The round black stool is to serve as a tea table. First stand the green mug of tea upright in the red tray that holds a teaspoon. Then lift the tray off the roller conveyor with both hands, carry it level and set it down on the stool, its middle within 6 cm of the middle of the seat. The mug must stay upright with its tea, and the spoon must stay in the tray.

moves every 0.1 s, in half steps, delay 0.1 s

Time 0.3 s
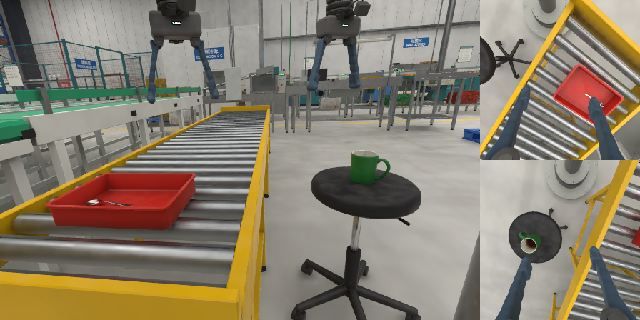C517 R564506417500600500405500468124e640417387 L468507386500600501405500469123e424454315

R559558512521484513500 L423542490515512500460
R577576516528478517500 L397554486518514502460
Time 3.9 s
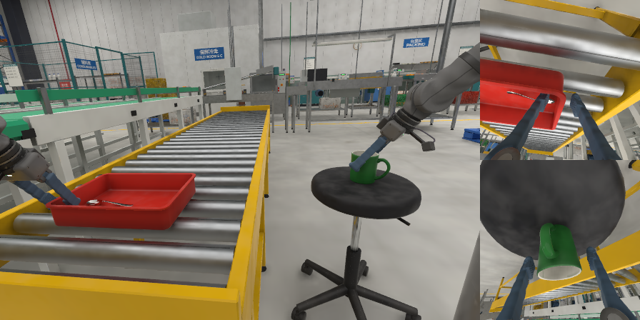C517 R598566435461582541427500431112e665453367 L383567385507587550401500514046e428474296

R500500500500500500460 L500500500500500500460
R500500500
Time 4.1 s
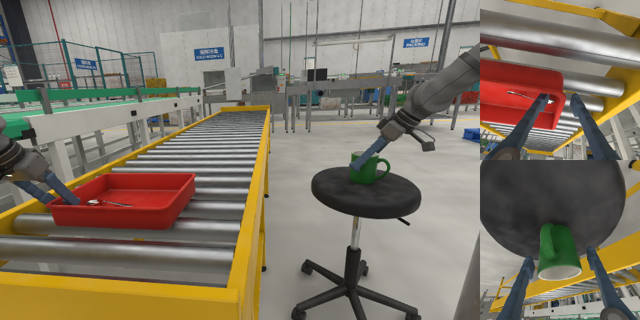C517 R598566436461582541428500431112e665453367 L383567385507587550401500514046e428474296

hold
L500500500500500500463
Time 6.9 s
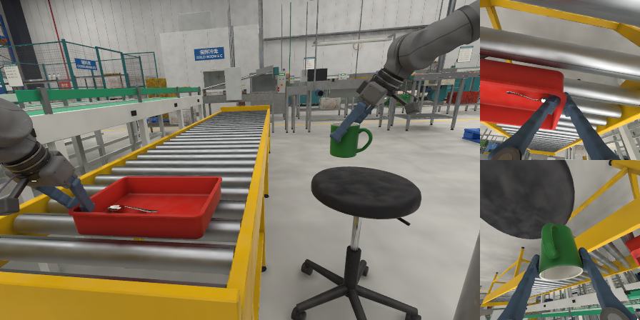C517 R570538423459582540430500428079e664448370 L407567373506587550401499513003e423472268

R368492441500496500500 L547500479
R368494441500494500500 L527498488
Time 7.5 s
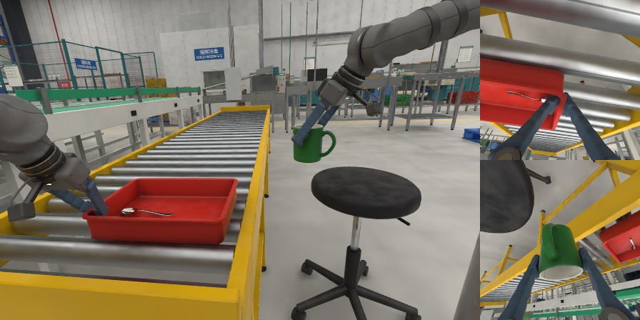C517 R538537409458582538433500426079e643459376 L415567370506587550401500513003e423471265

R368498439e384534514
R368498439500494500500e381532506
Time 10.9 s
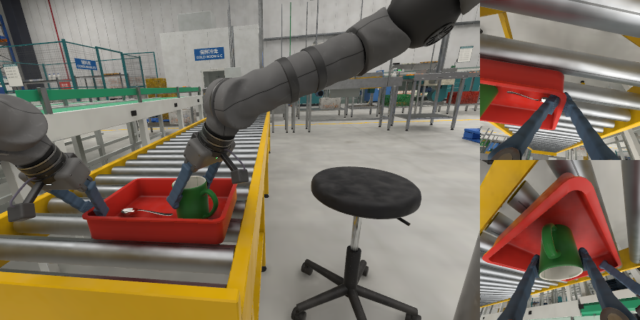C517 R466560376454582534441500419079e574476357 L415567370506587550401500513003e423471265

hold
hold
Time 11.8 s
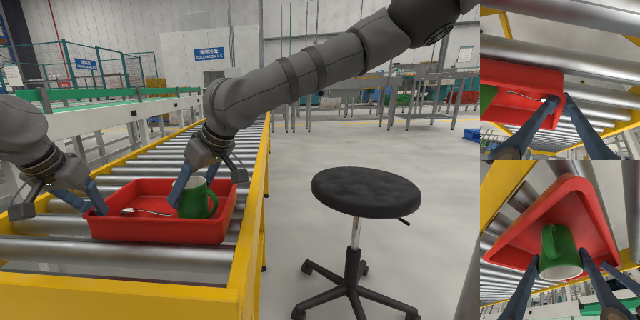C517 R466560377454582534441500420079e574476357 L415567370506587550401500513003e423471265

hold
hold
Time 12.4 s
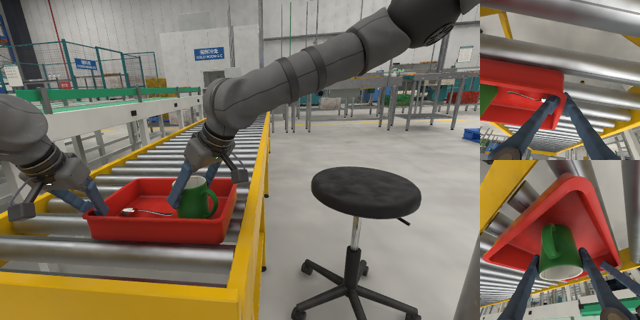C517 R466560377454582534441500419086e574476357 L415567370506587550401500513003e423471265

hold
hold
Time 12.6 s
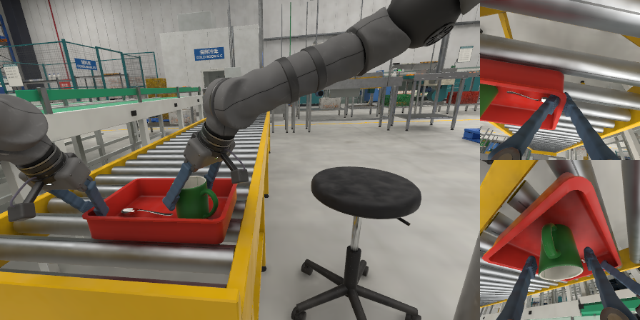C517 R466560377454582534441500420102e574476357 L415567370506587550401500513003e423471265

hold
R503496499
R503488499
R505480497
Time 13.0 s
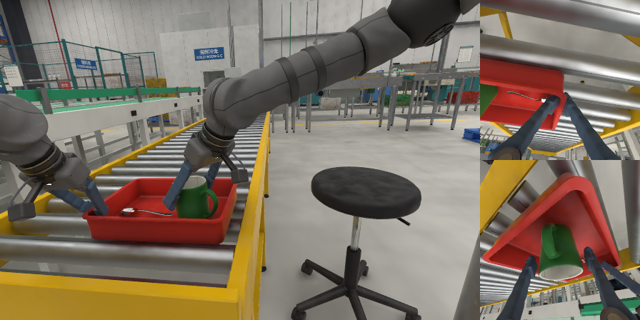C517 R466560376454582534441500419102e574476358 L415567370506587550401500513003e423471265

R505472497
R508466496
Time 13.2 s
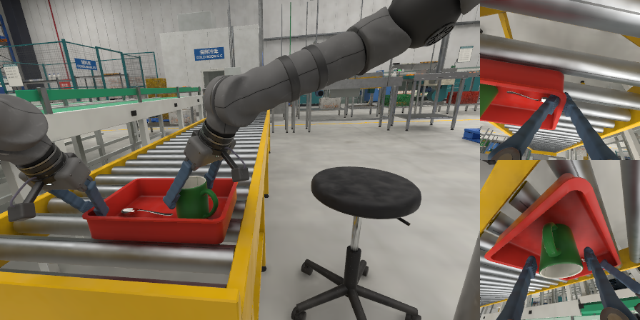C517 R467558376454582534441500419102e575476359 L415567370506587550401500513003e423471265

R508464496
R509464497
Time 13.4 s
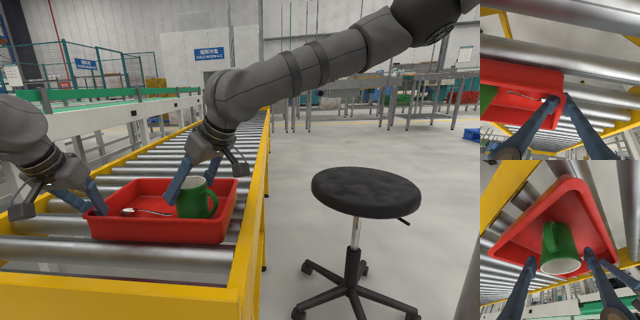C517 R467556376454582534441500420102e577475360 L415567370506587550401500513003e423471265

R508466496
R511468497500502500500
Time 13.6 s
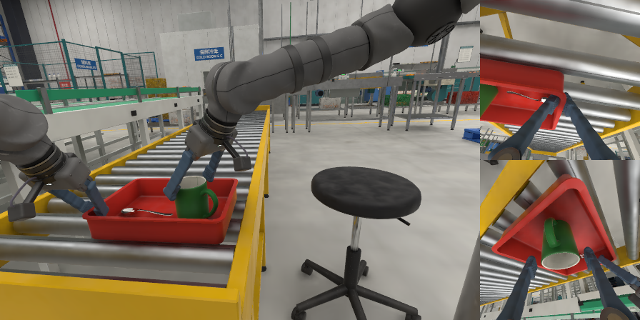C517 R468553376454582534441500419102e578475361 L415567370506587550401500513003e423471265

R513468498498504499500
R517470499492512498500e510490514
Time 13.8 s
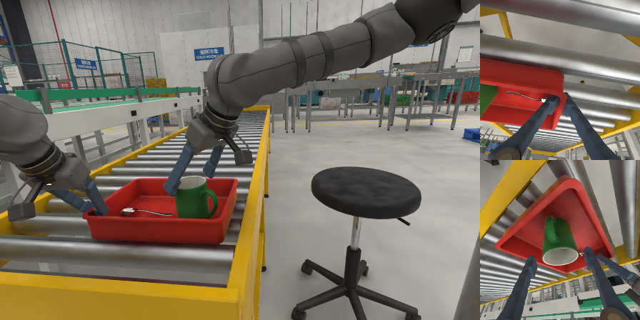C517 R469550375454582534440500420102e579475362 L415567370506587550401500513003e423471265

R520472502486522498460
R525476506480530496460
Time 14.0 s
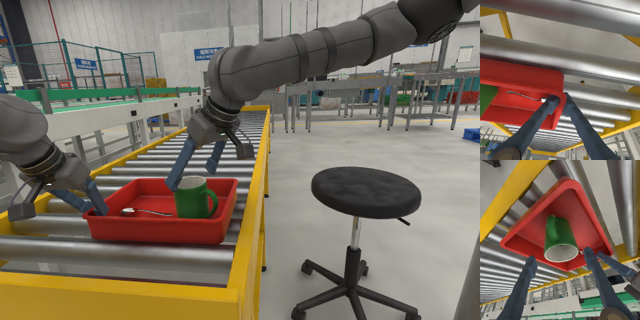C517 R470548375455583534438498422102e580474363 L415567370506587550401500513003e423471265

R529480507477536495460
R533486508475540494500
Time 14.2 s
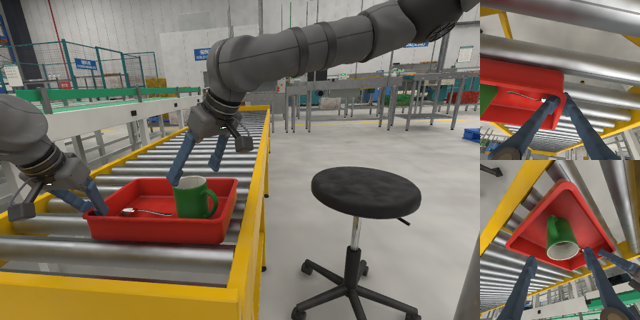C517 R472546376459585533431495428102e580474364 L415567370506587550401500513003e423471265

R535492509473542493460
R537498510472542495465
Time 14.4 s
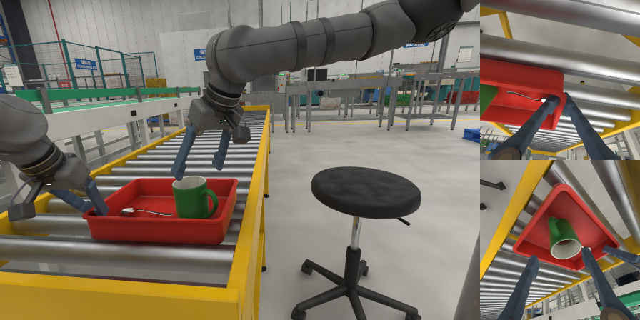C517 R475544376464588531423491436067e581474363 L415567370506587550401500513003e423471265

R536502512472542495500
R536506512472542495500e504500501
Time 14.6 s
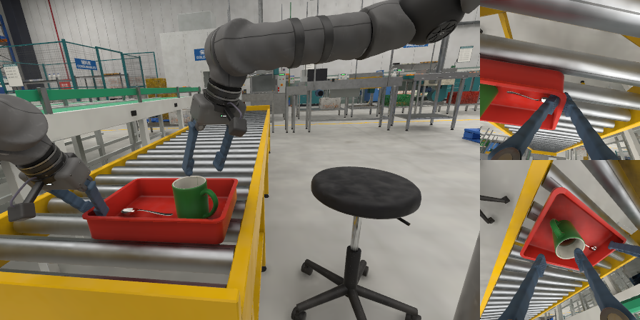C517 R478544377469591528416487447062e581475363 L415567370506587550401500513003e423471265

R534508511473542493500
R534508511473540493500
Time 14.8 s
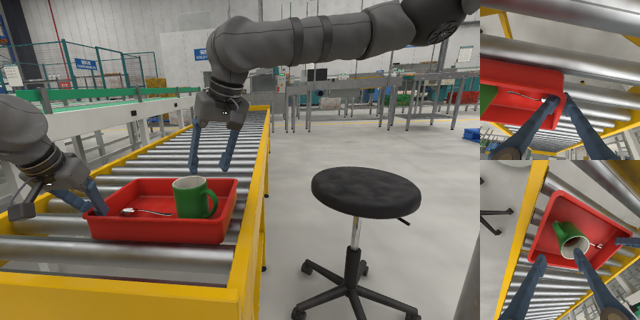C517 R481545378473593524411485458046e581475363 L415567370506587550401500513003e423471265

R533510508473540493500
R533512508475540494500
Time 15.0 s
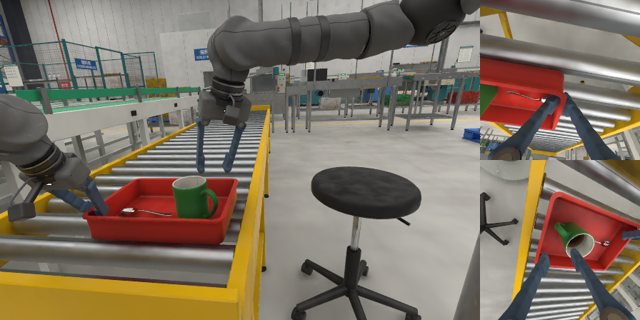C517 R483545379477595520406484470046e582475363 L415567370506587550401500513003e423471265

R533514508475542494500
R533514508474542496500
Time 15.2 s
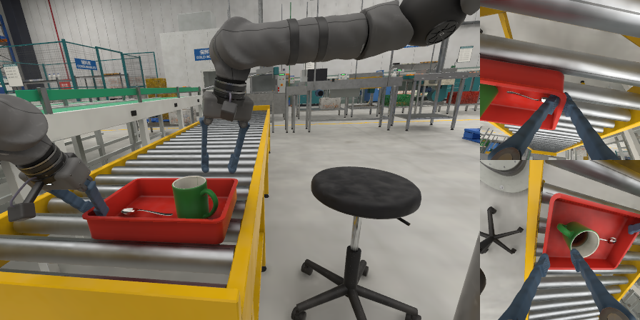C517 R486546380480597515403483482046e582475363 L415567370506587550401500513003e423471265

R532514510472542495500
R530516510476536497500
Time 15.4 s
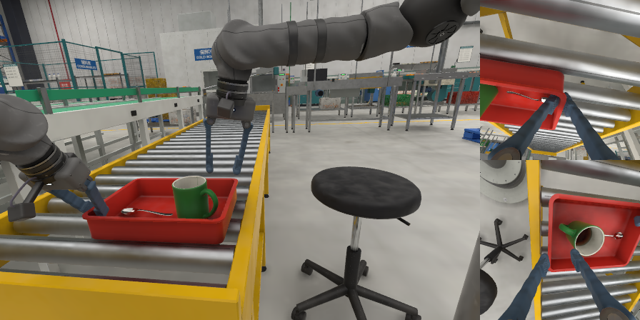C517 R489547380483598510402484495046e582476363 L415567370506587550401500513003e423471265

R529516509480528496500
R522512505489518496500
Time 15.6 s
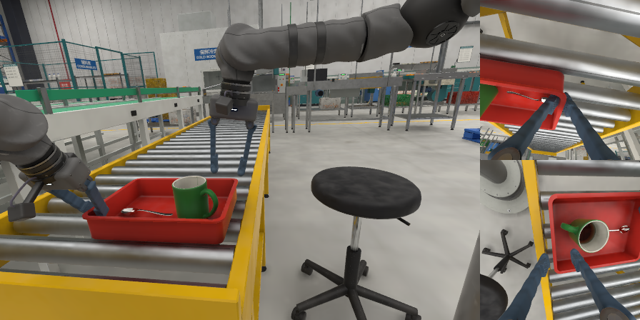C517 R491549381485599505401485506046e583476363 L415567370506587550401500513003e423471265

R513506504
R506502502498504499500
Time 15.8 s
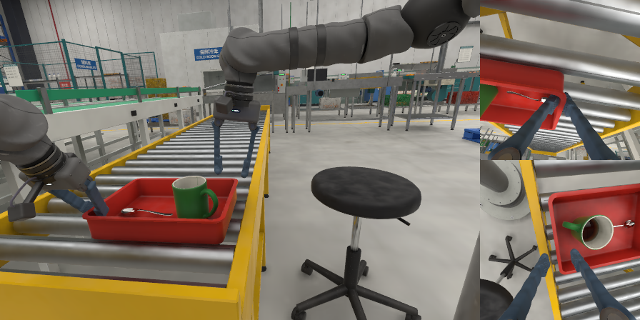C517 R493550382486599502402486512046e583476363 L415567370506587550401500513003e423471265

hold
hold
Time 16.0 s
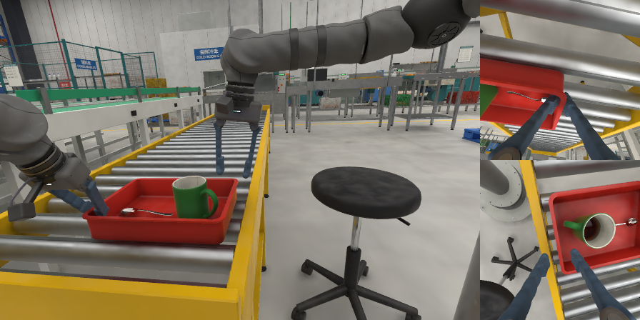C517 R493550382486599502402486513046e584476363 L415567370506587550401500513003e423471265

hold
R497518501
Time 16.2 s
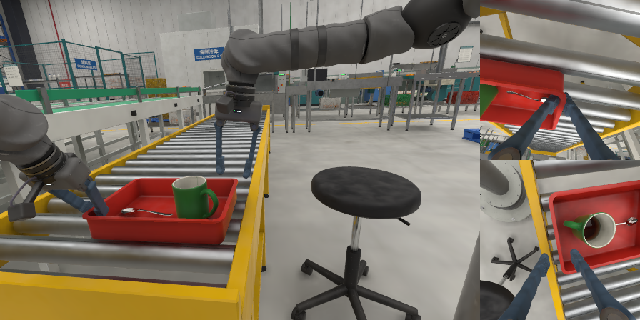C517 R493550382486599502402486513046e584476363 L415567370506587550401500513003e423471265

R495540503
R491570501
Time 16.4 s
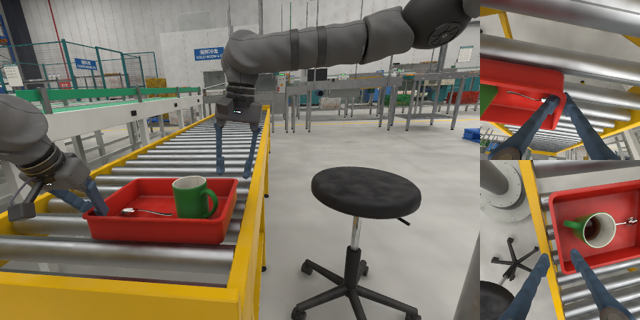C517 R493552382486599502402486513046e583477362 L415567370506587550401500513003e423471265

R487588502
R487584502
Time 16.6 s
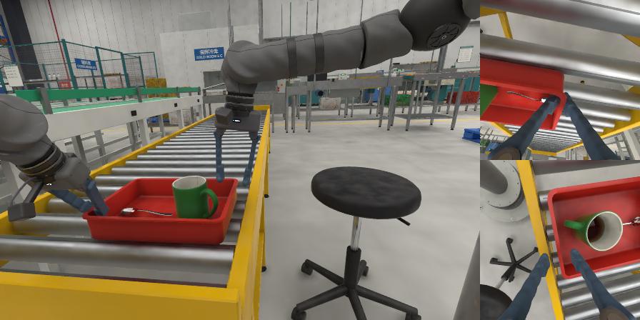C517 R492559382486599501402486513046e580478360 L415567370506587550401500513003e423471265

R491566501
R495538503
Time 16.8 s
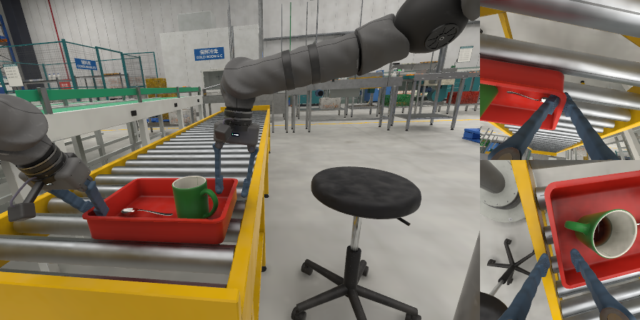C517 R491565382487599501402487513046e577478357 L415567370506587550401500513003e423471265

hold
hold
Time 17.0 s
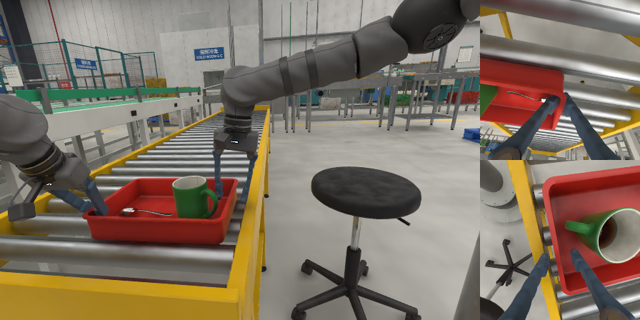C517 R491567383486599501402486513046e576479356 L415567370506587550401500513003e423471265

R500502500500500500460
R500500500500500500460
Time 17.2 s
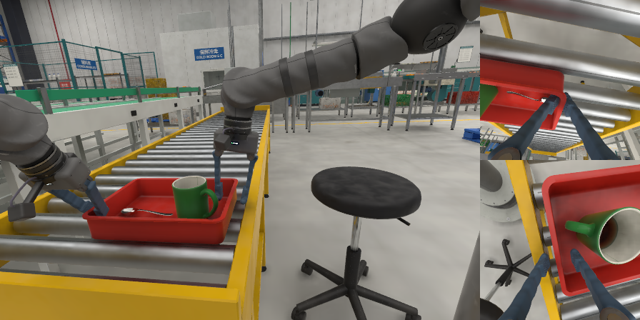C517 R491567383486599502402486513046e576479356 L415567370506587550401500513003e423471265

R500500500500500500460
R500500500500500500460
